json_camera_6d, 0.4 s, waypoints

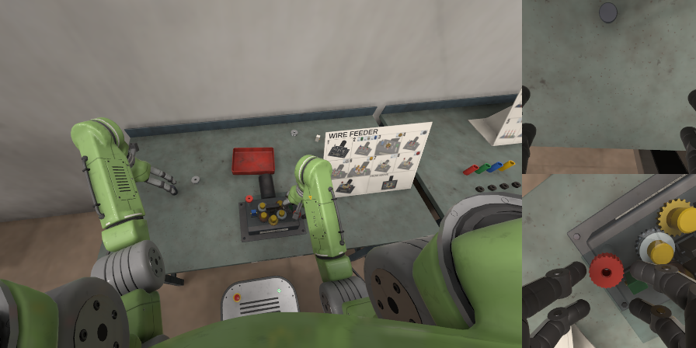R 135 128 746, 0 53 85, -92 -33 21, 36, tips 18 -26 147, 18 26 146, -18 25 146, -18 -25 146. L -368 50 682, 0 53 85, 99 -12 7, 126, tips 18 74 147, 18 -74 147, -18 -74 147, -18 74 147. Base. Head -8 58. Camera 826, 0 -53 -85
{"right": {"position": [0.135, 0.128, 0.746], "rotation": [-0.393, 0.780, -0.487, -0.920, -0.334, 0.208], "gripper": 0.036, "thumb": [0.018, -0.026, 0.147], "index": [0.018, 0.026, 0.146], "middle": [-0.018, 0.025, 0.146], "ring": [-0.018, -0.025, 0.146]}, "left": {"position": [-0.368, 0.050, 0.682], "rotation": [-0.141, -0.840, 0.525, 0.990, -0.120, 0.073], "gripper": 0.126, "thumb": [0.018, 0.074, 0.147], "index": [0.018, -0.074, 0.147], "middle": [-0.018, -0.074, 0.147], "ring": [-0.018, 0.074, 0.147]}, "base": [0.000, 0.000, 0.000], "head": [-0.141, 1.012]}

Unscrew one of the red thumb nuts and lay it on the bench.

{"right": {"position": [0.144, 0.134, 0.742], "rotation": [-0.841, 0.459, -0.288, -0.542, -0.713, 0.446], "gripper": 0.036, "thumb": [0.019, -0.026, 0.147], "index": [0.018, 0.025, 0.146], "middle": [-0.018, 0.026, 0.146], "ring": [-0.018, -0.026, 0.146]}, "left": {"position": [-0.368, 0.049, 0.682], "rotation": [-0.141, -0.840, 0.524, 0.990, -0.120, 0.073], "gripper": 0.126, "thumb": [0.018, 0.074, 0.147], "index": [0.018, -0.074, 0.147], "middle": [-0.018, -0.074, 0.147], "ring": [-0.018, 0.074, 0.147]}, "base": [0.000, 0.000, 0.000], "head": [-0.143, 1.009]}
